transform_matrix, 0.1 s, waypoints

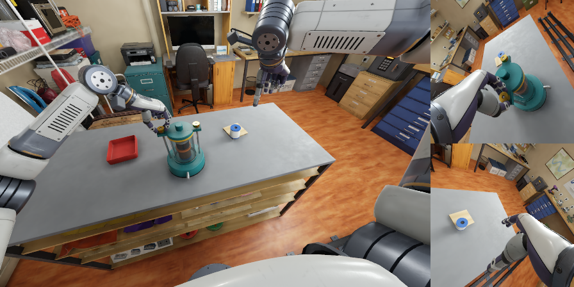R 535 -300 332, 0 0 -100, 65 -76 0, 96, tips 15 -12 123, 24 105 124, 6 106 125, -10 40 66, -21 39 60. L 587 68 227, -1 0 -100, -33 94 1, 19, tips 15 -30 124, 24 -63 125, 6 -64 125, -10 -40 65, -21 -39 59. Base. Camera 128 -21 568, 68 -18 -71, -26 -97 0
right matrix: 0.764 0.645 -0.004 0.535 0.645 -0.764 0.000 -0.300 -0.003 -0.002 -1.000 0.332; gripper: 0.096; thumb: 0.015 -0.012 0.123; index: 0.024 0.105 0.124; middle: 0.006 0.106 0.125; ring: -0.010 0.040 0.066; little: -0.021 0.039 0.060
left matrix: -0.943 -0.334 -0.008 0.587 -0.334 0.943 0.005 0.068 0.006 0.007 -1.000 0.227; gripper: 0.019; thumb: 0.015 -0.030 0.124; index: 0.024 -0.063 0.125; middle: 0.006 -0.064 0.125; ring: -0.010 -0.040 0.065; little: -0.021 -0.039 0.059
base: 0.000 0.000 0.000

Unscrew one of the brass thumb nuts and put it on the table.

right matrix: 0.764 0.645 -0.004 0.535 0.645 -0.764 -0.001 -0.300 -0.003 -0.002 -1.000 0.333; index: 0.023 0.106 0.124
left matrix: -0.526 -0.851 -0.009 0.587 -0.851 0.526 0.001 0.069 0.004 0.008 -1.000 0.227; gripper: 0.004; thumb: 0.017 -0.045 0.119; index: 0.023 -0.055 0.123; middle: 0.006 -0.056 0.122; ring: -0.010 -0.040 0.061; little: -0.020 -0.040 0.055
